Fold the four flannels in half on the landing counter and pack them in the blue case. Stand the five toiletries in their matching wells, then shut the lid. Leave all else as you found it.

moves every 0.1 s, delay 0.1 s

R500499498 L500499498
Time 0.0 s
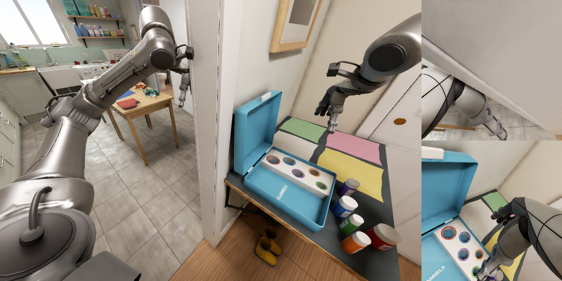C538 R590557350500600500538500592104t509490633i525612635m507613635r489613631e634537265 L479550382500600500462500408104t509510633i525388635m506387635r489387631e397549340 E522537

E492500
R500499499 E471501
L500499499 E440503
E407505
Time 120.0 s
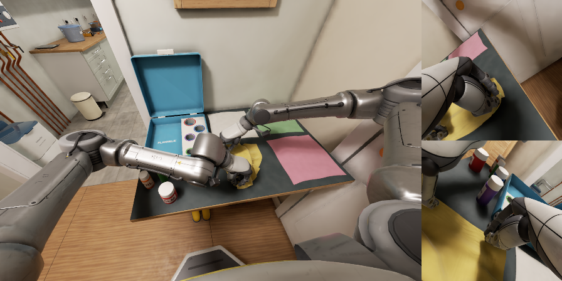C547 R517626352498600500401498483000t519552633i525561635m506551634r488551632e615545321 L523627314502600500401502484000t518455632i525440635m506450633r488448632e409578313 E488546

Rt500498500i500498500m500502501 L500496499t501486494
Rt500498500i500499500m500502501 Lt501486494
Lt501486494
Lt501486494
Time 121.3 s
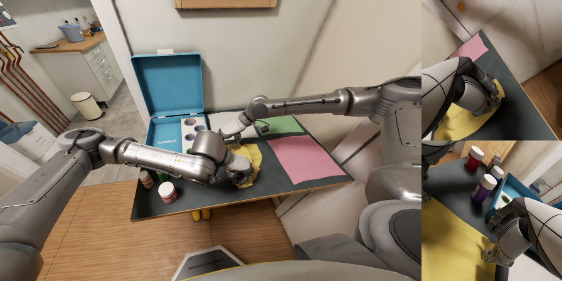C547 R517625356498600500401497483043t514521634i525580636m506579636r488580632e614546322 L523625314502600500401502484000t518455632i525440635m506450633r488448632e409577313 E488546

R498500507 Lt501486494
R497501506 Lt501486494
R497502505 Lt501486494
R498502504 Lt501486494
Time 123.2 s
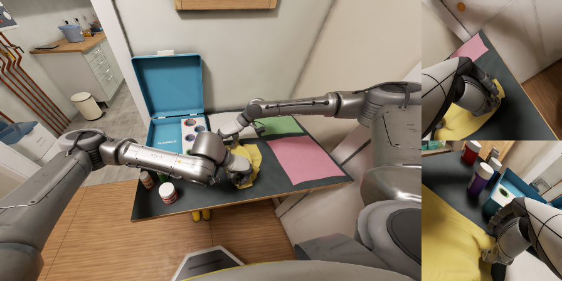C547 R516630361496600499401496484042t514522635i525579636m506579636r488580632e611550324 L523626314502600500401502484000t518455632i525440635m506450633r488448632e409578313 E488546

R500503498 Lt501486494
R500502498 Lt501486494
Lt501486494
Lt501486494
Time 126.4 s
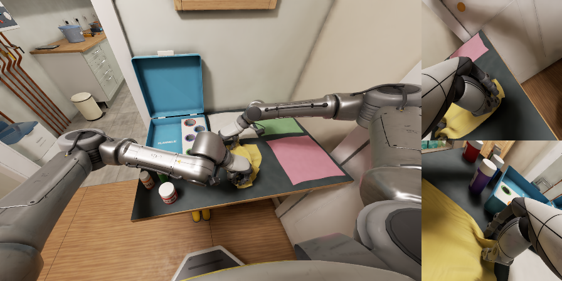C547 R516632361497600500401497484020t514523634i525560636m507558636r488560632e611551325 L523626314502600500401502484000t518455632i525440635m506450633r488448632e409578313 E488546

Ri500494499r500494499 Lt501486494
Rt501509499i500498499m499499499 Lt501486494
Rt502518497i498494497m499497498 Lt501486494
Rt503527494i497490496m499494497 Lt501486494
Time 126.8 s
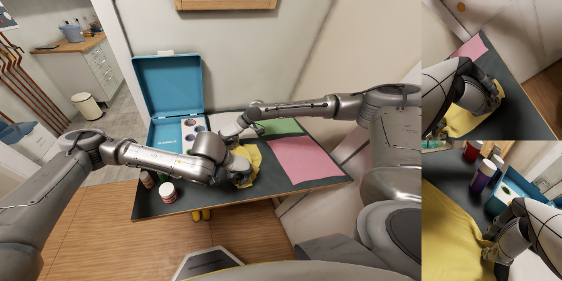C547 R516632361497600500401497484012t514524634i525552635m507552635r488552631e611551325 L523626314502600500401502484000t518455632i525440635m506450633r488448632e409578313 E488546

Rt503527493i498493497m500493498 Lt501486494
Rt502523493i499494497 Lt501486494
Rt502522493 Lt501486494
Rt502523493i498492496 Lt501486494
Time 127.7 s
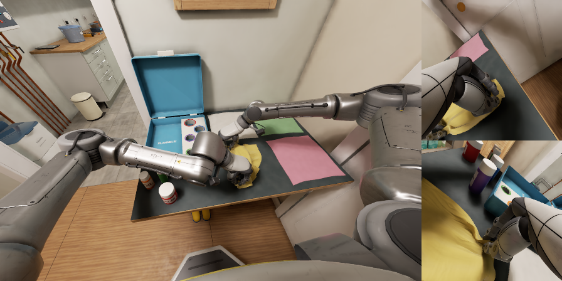C547 R516632361497600500401497484000t516533634i523548634m507549635r488552631e611551325 L523626314502600500401502484000t518455632i525440635m506450633r488448632e409578313 E488546

Rt502523493 Lt501486494
Rt502523493 Lt501486494
Rt502523493 Lt501486494
R499499499500500500500t502523493 Lt501486494
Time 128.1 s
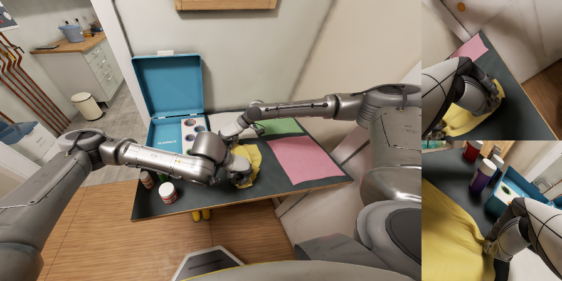C547 R516632361497600500401497484000t516533634i519549633m507549635r488552631e611551325 L523626314502600500401502484000t518455632i525440635m506451633r488448632e409578313 E488546

R499497499t502523493 Lt501486494
R498496498t502523492 Lt501486494
R498493497t502523492 Lt501486494
R499491498t502523492 Lt501486494
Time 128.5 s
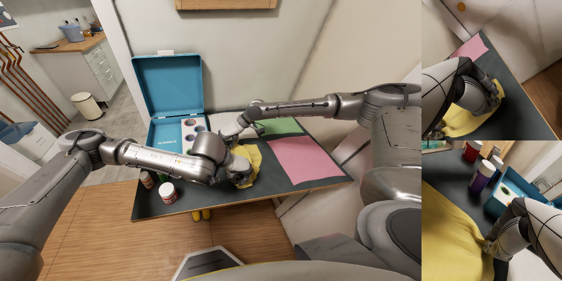C547 R516631361497600500401497484000t516533634i519549634m507549635r488552631e611550324 L523626314502600500401502484000t518455632i525440635m506451633r488448632e409578313 E488546

R500491499t502523492 Lt501486494
R499491499t502523492 Lt501486494
R499491499t502523492 Lt501486494
R499492499t502523492 Lt501486494
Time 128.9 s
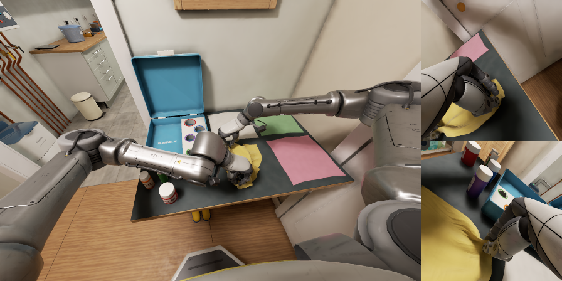C547 R516628361497600500401497484000t516533634i519549634m507549635r488552631e612549324 L523626314502600500401502484000t518455632i525440635m506451633r488448632e409578313 E488546

R499494498t502523492 Lt501486494
Rt502523492 Lt501486494
Rt502523492 Lt501486494
Rt502523492 Lt501486494
Rt502523492 Lt501486494
Rt502523492 Lt501486494
Rt502523492 Lt501486494
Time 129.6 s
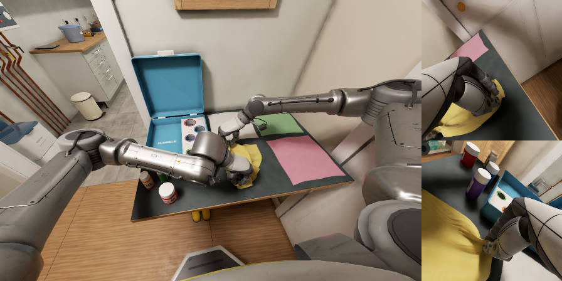C547 R516626361497600500401497484000t516533634i519549634m507549635r488552631e612548324 L523626314502600500401502484000t518455632i525440635m506450633r488448632e409578313 E488546

Rt502523492 Lt501486494
R500499499t502523492 Lt501486494
R501496500t502523492 L501496499t501486494
R502492500t502523492 L502492499t501486494
R503487500t502523492 L504487499t501486494
R504482500t502523492 L506483499t501486494
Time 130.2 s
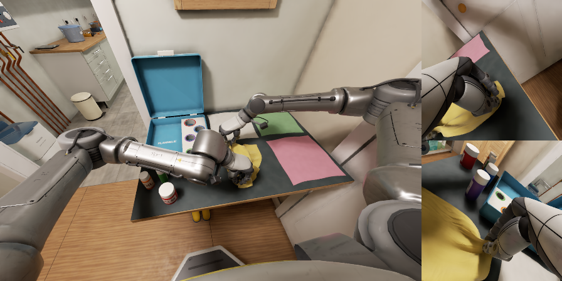C547 R517624361497600500401497484000t516533634i519549634m507549635r488552631e613547323 L524624314502600500401502484000t518455632i525440635m506451633r488448632e409576313 E488546

R506479501t502523492 L508480499t501486494
R508478502t502523492 L510478500t501486494
R509477502t502523492e502488497 L511477500t501486494
R509477502500500499500t502523492 L511477500t501486494
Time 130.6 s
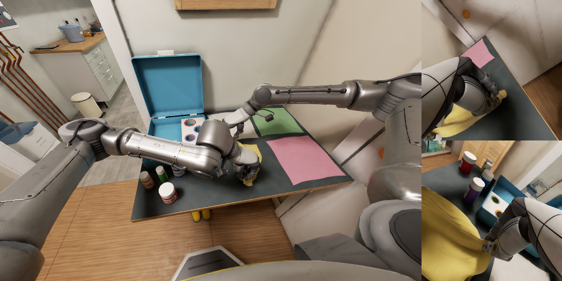C547 R520615362497600500401497484000t516533634i519549634m507549635r488552631e615543321 L528615314502600500401502484000t518455632i525440635m506451633r488448632e413571316 E488546

R509477501t502523492 L511477500t501486494
R510477501t502523492 L511478500t501486494
R511478501t502523492 L512479501t501486494
R511478501t502523492 L512478501t501486494
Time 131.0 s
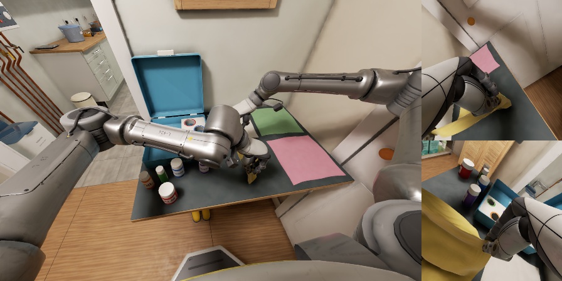C547 R525605363497600500401497484000t516533634i519549634m507549635r488552631e617538318 L533605315502600500401501484000t518455632i525440635m506451633r488448632e419563319 E488546

R512479501t502523492 L512479501t501486494
R513479501t502523492 L513479501t501486494
R514480502500500499500t502523492 L514480501t501486494
R515480502t502523492 L515480501t501486494
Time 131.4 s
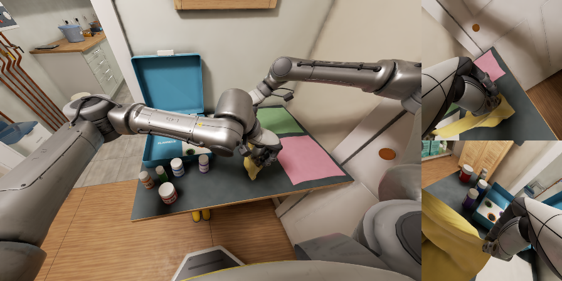C547 R531596364497600500401497484000t516533634i519549634m507549635r488552631e620534314 L539596316501600500401501484000t518455632i525440635m506451633r488448632e425556320 E488546

R515480501t502523492e503492495 L515480502t501486494
R515480501t502523492e503490494 L515480502501499500500t501486494
R514480502t502523492 L515480501t501486494
R515480501t502523492 L514480501t501486494
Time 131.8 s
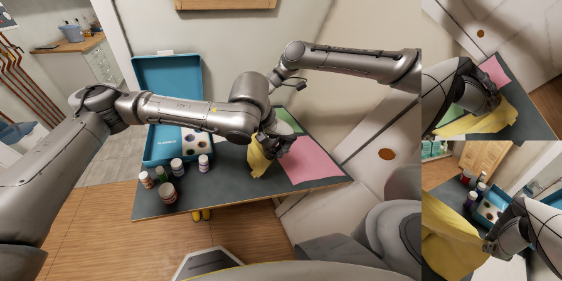C547 R538588365498600500401498484000t516533634i519549634m507549635r488552631e623530310 L546588317501600500401501483000t518455632i525440635m506451633r488448632e432550321 E488546

R514479501t502523492 L513479501t501486494
R513479502t502523492 L513479501t501486494
R511479501t502523492 L512479501t501486494
R511478501t502523492 L511478500t501486494
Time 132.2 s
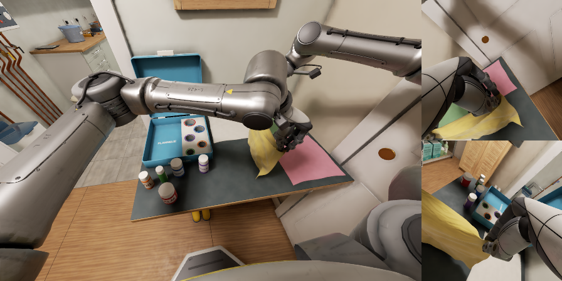C547 R544579367498600500401498484000t516533634i519549634m507549635r488552631e624528307 L552579318501600500401501483000t518455632i525440635m506451633r488448632e438543321 E488546

R510480500t502523492 L509480500t501486494
R508482500t502523492 L508482500t501486494
R505486500t502523492 L506487500t501486494
R503490499t502523492 L503490500t501486494
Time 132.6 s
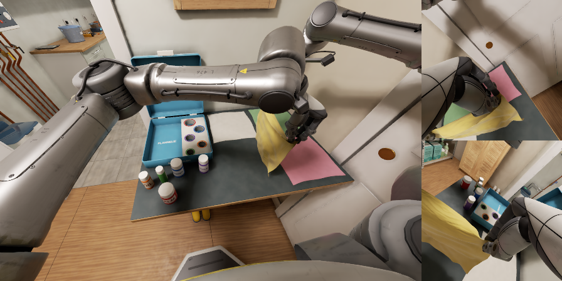C547 R549571367498600500401498484000t516533634i519549634m507549635r488552631e625525305 L557571319501600500401501483000t518455632i525440635m506451633r488448632e443537321 E488546

R501495499t502523492 L501494499t501486494
Rt502523492 Lt501486494
Rt502523492 Lt501486494
Rt502523492 Lt501486494
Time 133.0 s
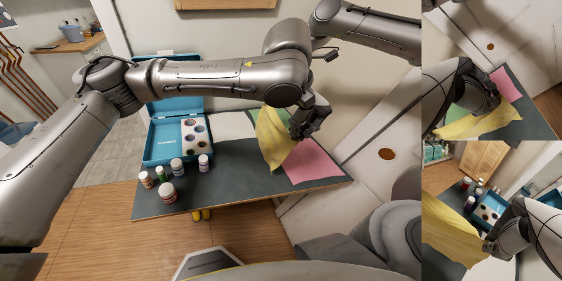C547 R549569367498600500401498484000t516533634i519549634m507549635r488552631e625525305 L557569319501600500401501483000t518455632i525440635m506451633r488448632e445536320 E488546

Rt502523492 Lt501486494
Rt502523492 Lt501486494
Rt502523492 Lt501486494
Rt502523492 Lt501486494
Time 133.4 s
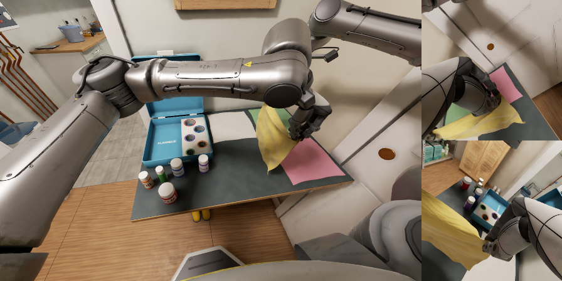C547 R549570367498600500401498484000t516533634i519549634m507549635r488552631e625525305 L557569319501600500401501483000t518455632i525440635m506451633r488448632e445536320 E488546

Rt502523492 Lt501486494
Rt502523492 Lt501486494
R496499498t502523492 L496499498t501486494
R493499496t502523492 L493499497t501486494
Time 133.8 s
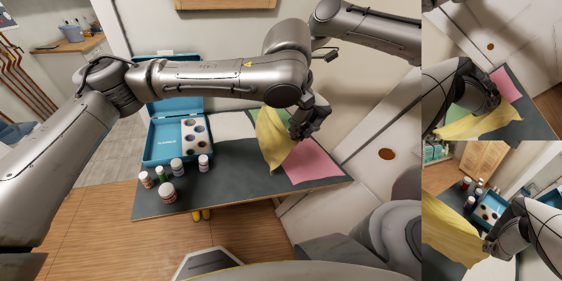C547 R549570367498600500401498484000t516533634i519549634m507549635r488552631e625525305 L557569319501600500401501483000t518455632i525440635m506451633r488448632e445536320 E488546

R489498495t502523492 L489499495t501486494
R485498494t502523492 L485500493t501486494
R481499492t502523492e494496506 L481500492t501486494
R479499491t502523492e494496506 L479500492499501500500t501486494
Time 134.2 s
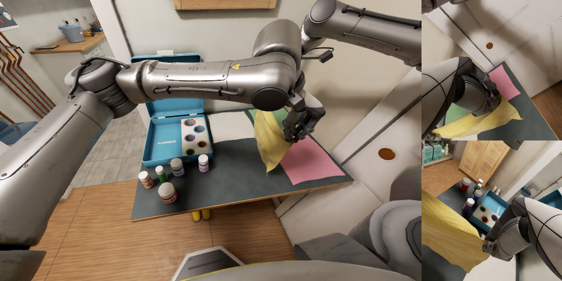C547 R544570366498600500401498484000t516533634i519549634m507549635r488552631e624525306 L552570317502600501401502483000t518455632i525440635m506451633r488448632e440536321 E488546

R479499492t502523492 L478500492t501486494
R478500492t502523492 L479500492t501486494
R478500493t502523492 L479500493t501486494
R478500494t502523492 L478501494t501486494
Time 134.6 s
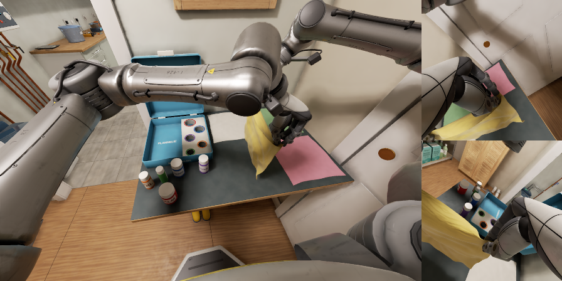C547 R535570363498600500401498484000t516533634i519549634m507549635r488552631e622524309 L543570315502600500401502484000t518455632i525440635m506451633r488448632e432538321 E488546

R477501494t502523492 L477501494t501486494
R475501494t502523492 L475501494t501486494
R474501494t502523492 L474502494t501486494
R473502494t502523492 L473502494t501486494
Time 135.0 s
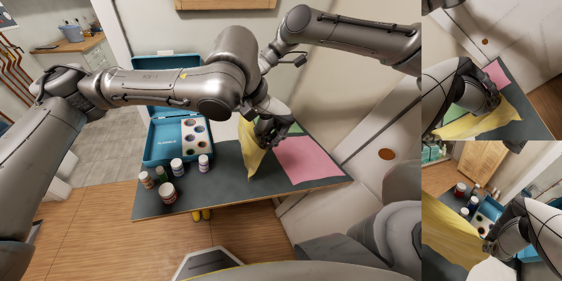C547 R525571361498600500401498484000t516533634i519549634m507549635r488552631e618524313 L533571313502600500401502484000t518455632i525440635m506451633r488448632e422539320 E488546

R474503494t502523492e486499513 L474503495t501486494
R475504495500500501500t502523492e486499512 L476504495t501486494
R480505495t502523492 L480505495t501486494e480501494
R485506496t502523492 L484506496t501486494e484502495
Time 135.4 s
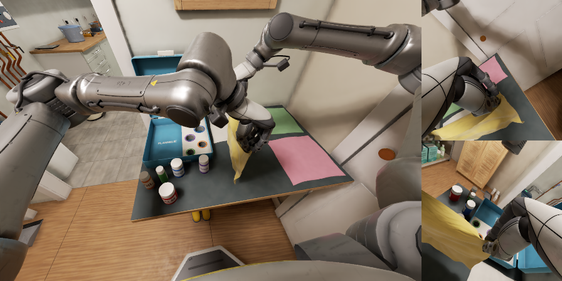C547 R514573359498600499401498484000t516533634i519549634m507549635r488552631e613524318 L522573311502600500401502484000t518455632i525440635m506451633r488448632e412541318 E488546

R490510497t502523492 L490510497t501486494e490507497
R495515497t502523492 L495516498t501486494e494514499
R499518498t502523492 L499519499t501486494e499516500
R500520499t502523492 L501519499t501486494e500517501
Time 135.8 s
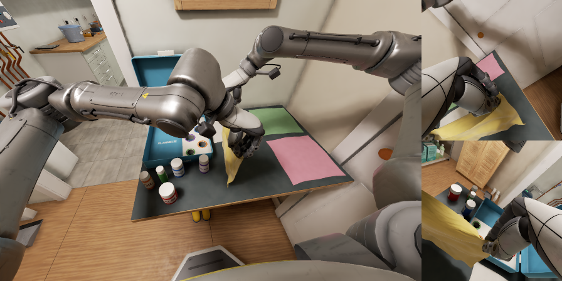C547 R511578358498600500401498484000t516533634i519549634m507549635r488552631e611526321 L519579310502600500401502484000t518455632i525440635m506451633r488448632e407544316 E488546

R507518500t502523492 L507518499t501486494
R515513501t502523492 L514514501t501486494
R519512501t502523492 L518513501t501486494
R518512502t502523492 L518512501t501486494
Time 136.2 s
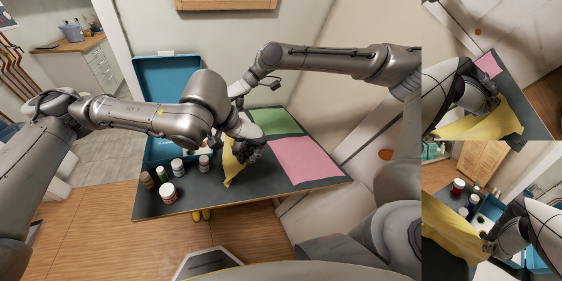C547 R515586359497600499401497484000t516533634i519549634m507549635r488552631e614529320 L523586311501600500401501484000t518455632i525440635m506451633r488448632e410551317 E488546

R516513502t502523492 L516513502t501486494
R515513502t502523492 L515513502t501486494
R515513502500500499500t502523492 L515514501t501486494
R515514501t502523492 L516514501t501486494
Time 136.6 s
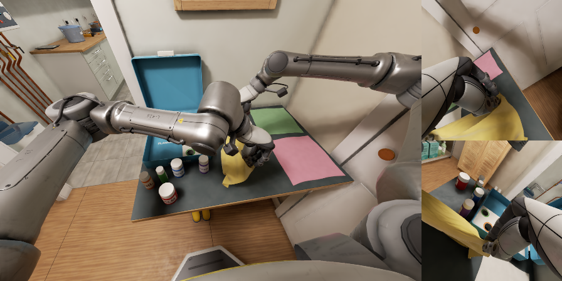C547 R523592360497600499401497484000t516533634i519549634m507549635r488552631e617532317 L531593312501600499401501484000t518455632i525440635m506451633r488448632e417555319 E488546

R515513501t502523492 L515514502t501486494
R516513501t502523492 L515513502t501486494
R515513502t502523492 L515513501t501486494
R515514502t502523492 L515514501t501486494
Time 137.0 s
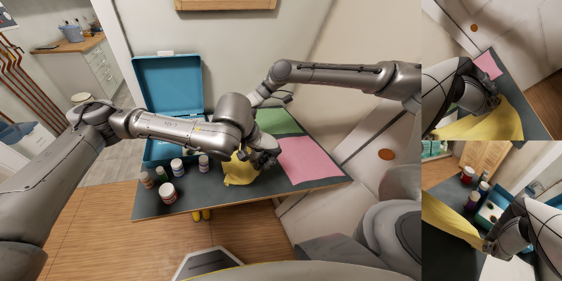C547 R530599361498600499401498484000t516533634i519549634m507549635r488552631e621534314 L538599314501600499401501484000t518455632i525440635m506451633r488448632e424560320 E488546

R515514502t502523492 L515514501t501486494
R515514501t502523492 L515514501t501486494
R515514501t502523492e503503497 L515514501t501486494
R515513501t502523492 L515514501t501486494
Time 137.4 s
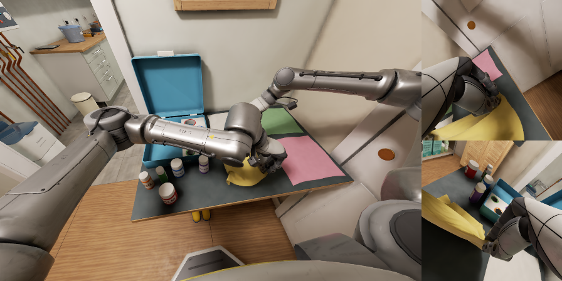C547 R537606363498600499401498484000t516533634i519549634m507549635r488552631e623537312 L545606315501600499401501484000t518455632i525440635m506451633r488448632e431564320 E488546

R514512501t502523492 L513513501t501486494
R512511501t502523492 L511510501t501486494
R509508501t502523492 L509508500t501486494
R506505500t502523492 L506506500t501486494
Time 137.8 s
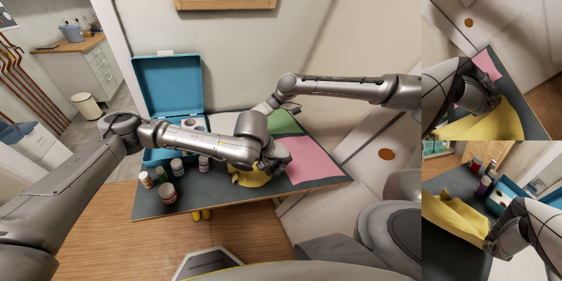C547 R543611364498600499401498483000t516533634i519549634m507549635r488552631e625538310 L551611316501600500401501484000t518455632i525440635m506451633r488448632e437568320 E488546

Rt502523492 L503503499t501486494
R500500499t502523492 Lt501486494
Rt502523492 Lt501486494
Rt502523492 Lt501486494
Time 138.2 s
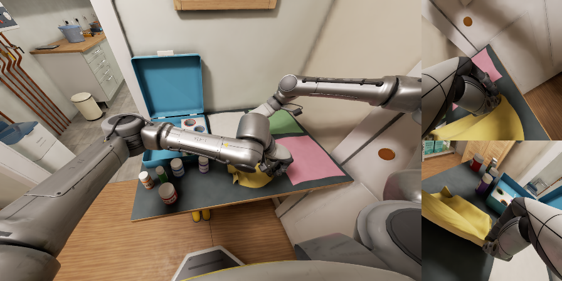C547 R544612364498600499401498484000t516533634i519549634m507549635r488552631e625539309 L552613316501600500401501484000t518455632i525440635m506451633r488448632e438569319 E488546

Rt502523492 Lt501486494
Rt502523492 Lt501486494
R499498498t502523492 L499498499t501486494
R496495498t502523492 L497495499t501486494
R494491498t502523492 L494492498t501486494
R490487497t502523492 L490487497t501486494
R487483497t502523492 L487483496t501486494
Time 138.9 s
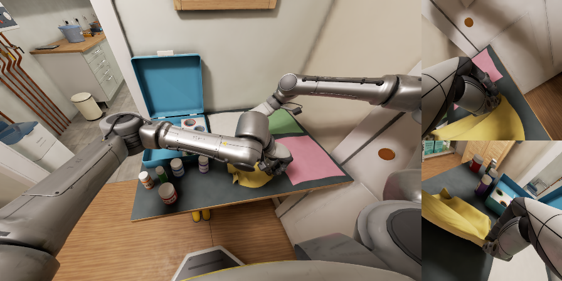C547 R543611364498600499401498483000t516533634i519549634m507549635r488552631e625538309 L551611316502600500401502484000t518455632i525440635m506451633r488448632e437568320 E488546

R485479496t502523492 L484480497t501486494
R483478495t502523492 L483477496t501486494
R482476496t502523492 L483476496t501486494
R482476496t502523492e493492506 L483476496t501486494
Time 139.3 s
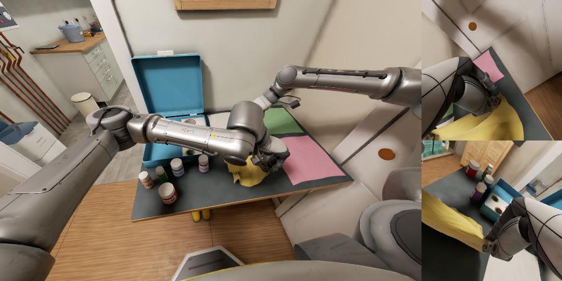C547 R537603363498600499401498484000t516533634i519549634m507549635r488552631e624536311 L545603315502600500401502484000t518455632i525440635m506451633r488448632e431563320 E488546

R482476495t502523492e492490506 L482477496t501486494
R482477495t502523492 L482477496501500500500t501486494
R482477496t502523492 L482476496t501486494
R482477496t502523492 L482477496t501486494
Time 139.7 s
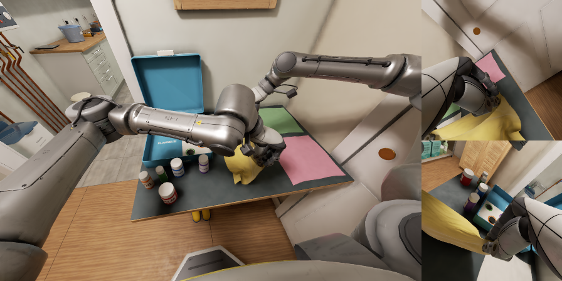C547 R529592361498600499401498484000t516533634i519549634m507549635r488552631e621531313 L538592314502600501401502484000t518455632i525440635m506451633r488448632e425556320 E488546

R482476496500500501500t502523492 L482477495t501486494
R482476496t502523492 L482477495t501486494
R482477495t502523492 L482477496t501486494
R481477495t502523492 L482477496t501486494
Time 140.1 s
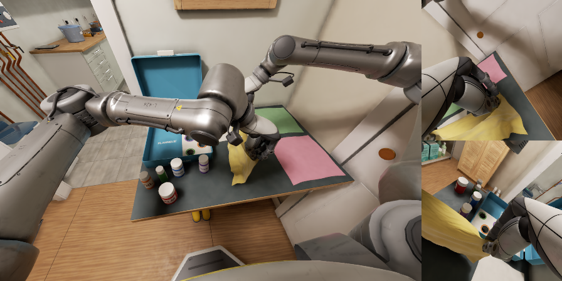C547 R522582360497600499401497483000t516533634i519549634m507549635r488552631e617528316 L530582312502600501401502484000t518455632i525440635m506451633r488448632e418549319 E488546

R481477496t502523492e487490509 L481477496t501486494
R481478496t502523492e487489508 L481478495t501486494
R482481495t502523492 L483480496t501486494
R485484496t502523492 L485483496t501486494
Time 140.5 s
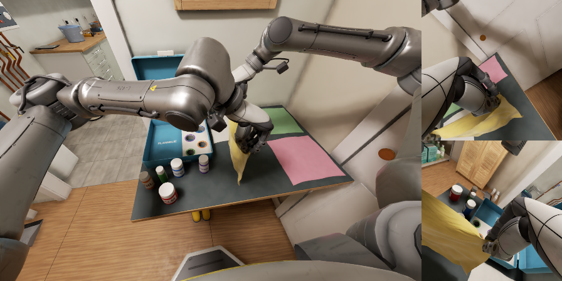C547 R514573359497600499401497484000t516533634i519549634m507549635r488552631e612524319 L522573311502600501401502484000t518455632i525440635m506451633r488448632e410543317 E488546

R489487497t502523492 L488487497t501486494
R492491497t502523492 L492492498t501486494
R495494498t502523492 L496495498t501486494
Rt502523492 Lt501486494
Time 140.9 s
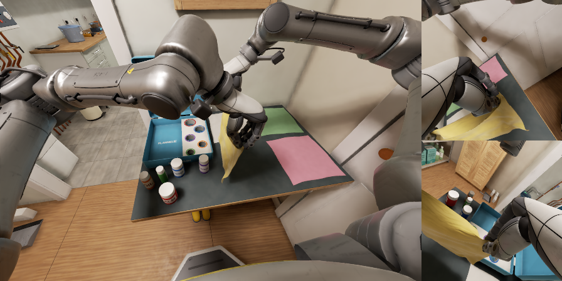C547 R509567358497600499401497483000t516533634i519549634m507549635r488552631e609522321 L517567310502600501401502484000t518455632i525440635m506451633r488448632e406539316 E488546

Rt502523492 Lt501486494
Rt502523492 L499500499t501486494
Rt502523492 Lt501486494
Rt502523492 Lt501486494
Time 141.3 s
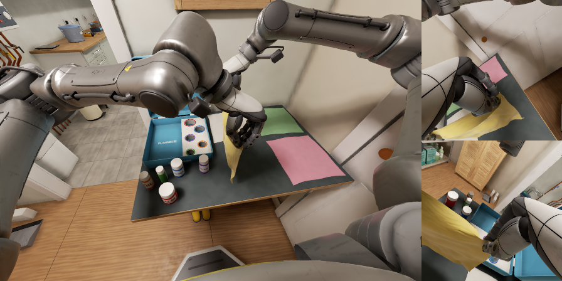C547 R509567358497600499401497483000t516533634i519549634m507549635r488552631e609522321 L517567310502600501401502484000t518455632i525440635m506451633r488448632e406539315 E488546

Rt502523492 Lt501486494
Rt502523492 Lt501486494
Rt502523492 Lt501486494
Rt502523492 Lt501486494
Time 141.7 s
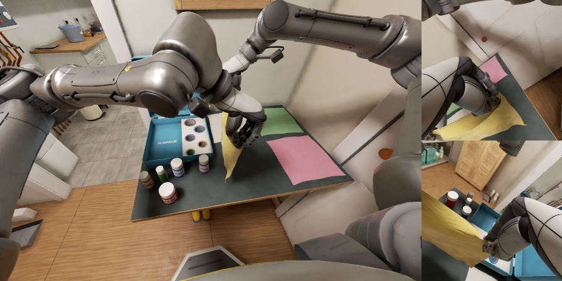C547 R509567358497600499401497483000t516533634i519549634m507549635r488552631e609522321 L517567310502600501401502484000t518455632i525440635m506451633r488448632e406539315 E488546

R499502498t502523492 L500502498t501486494
R499506498t502523492 L500505498t501486494
R499509498501500499500t502523492 L499509498t501486494
R500511498t502523492 L499512497499499501500t501486494
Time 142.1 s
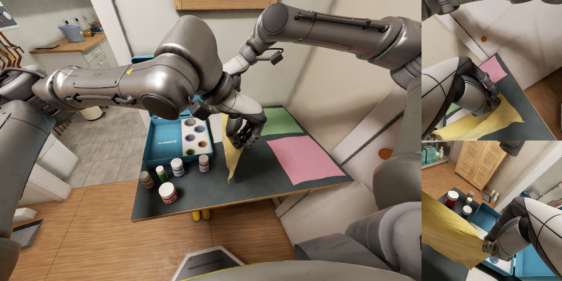C547 R509568358497600499401497484000t516533634i519549634m507549635r488552631e609522321 L517568310502600501401502484000t518455632i525440635m506451633r488448632e406539316 E488546

R501512498t502523492 L500513497t501486494
R503512499t502523492 L503512498500500500500t501486494
R509510500t502523492 L509510500t501486494
R514508501t502523492 L514508501t501486494
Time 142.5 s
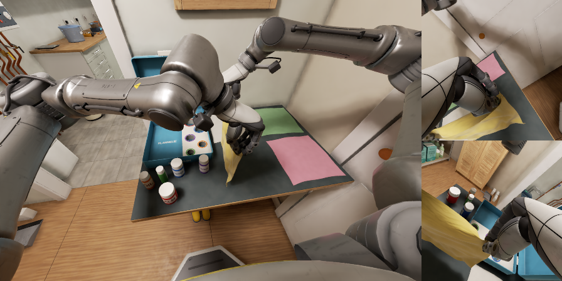C547 R510574358498600500401498483000t516533634i519549634m507549635r488552631e610525321 L518574309501600500401501483000t518455632i525440635m506451633r488448632e407543316 E488546

R517507501t502523492 L517507501t501486494
R517506501t502523492e508500493 L517506502t501486494
R515505501t502523492e506501495 L515506501t501486494
R514505501t502523492e507504495 L514505501t501486494
